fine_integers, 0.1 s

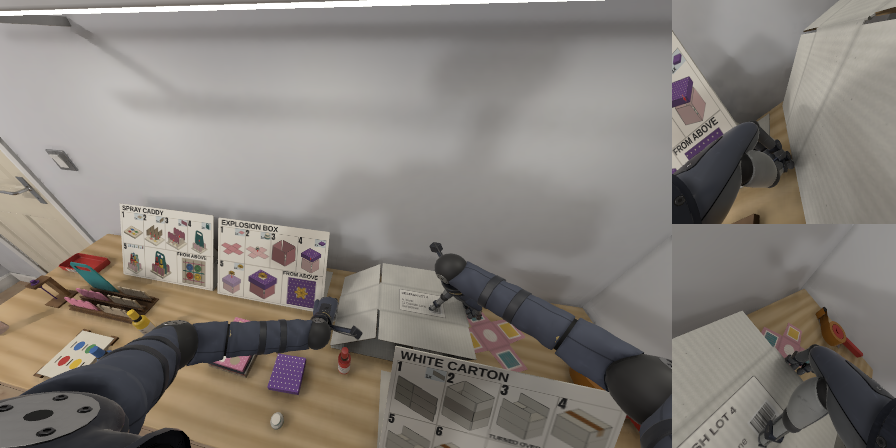R 586 -215 935, -5 14 -99, 34 -93 -14, 96, tips 15 -12 123, 20 104 125, 4 100 126, -13 98 123, -28 104 102. L 525 145 814, 21 0 -98, -97 -15 -21, 0, tips 12 -51 121, 21 -46 124, 2 -51 125, -12 -51 122, -28 -53 109. Base. Camera 131 23 1564, 75 21 -63, 27 -96 0
58560,-21475,93510,-29524,-5246,348,9600,1516,-1216,12301,2019,10406,12472,352,10038,12580,-1262,9836,12345,-2816,10442,10219,52481,14469,81396,-22709,19519,-2356,0,1246,-5113,12064,2118,-4603,12388,237,-5099,12518,-1230,-5083,12160,-2757,-5299,10926,0,0,0

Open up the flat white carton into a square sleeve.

57116,-17818,95673,-29011,-6572,600,8438,1493,-1193,12310,2020,8867,12824,402,9363,12678,-1263,10605,12198,-2816,10434,10224,52403,13849,81408,-22828,20143,-4206,0,1841,-6970,11011,1916,-3435,11768,454,-4152,12097,-1227,-5186,12169,-2749,-5296,10927,-2,0,1
